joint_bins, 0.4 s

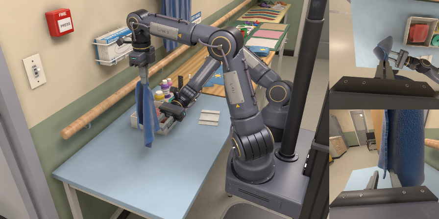R joints 5 60 36 102 77 23 -149, 456 175 164, 8 97 -24, 100 -9 0, 31. L joints -46 31 -55 61 5 99 1, 493 201 377, 0 0 -100, 9 -100 0, 4. Torso joints 450. Base. Camera -128 1002 830, 48 -72 -50, -84 -53 -4

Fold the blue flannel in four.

123 134 131 122 131 123 126 73 128 128 128 128 128 128 128 0 128 128 128 128
